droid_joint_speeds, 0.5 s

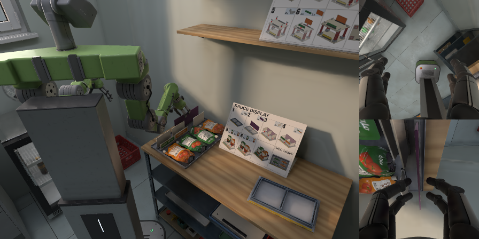R joints 16 6 30 73 136 104 84, 586 -399 121, 31 -30 -90, 70 71 0, 30, tips 18 -23 147, 18 23 147, -18 23 147, -18 -23 147. L joints -3 21 68 19 127 139 -141, 612 172 256, 0 0 -100, 0 -100 0, 126, tips 18 74 147, 18 -74 147, -18 -74 147, -18 74 147. Torso joints 804. Base. Camera -743 -384 931, 84 1 -54, -2 -100 -5

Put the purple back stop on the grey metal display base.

[-0.01, 0.04, -0.11, -0.07, 0.06, -0.16, 0.12, 0.86, 0.000, 0.015, -0.001, 0.000, -0.015, 0.000, 0.000, -0.015, 0.000, 0.000, 0.015, 0.000, 0.00, 0.00, 0.00, 0.00, 0.00, 0.00, 0.00, 0.00, 0.000, 0.000, 0.000, 0.000, 0.000, 0.000, 0.000, 0.000, 0.000, 0.000, 0.000, 0.000, 0.000, 0.000, 0.000, 0.000]
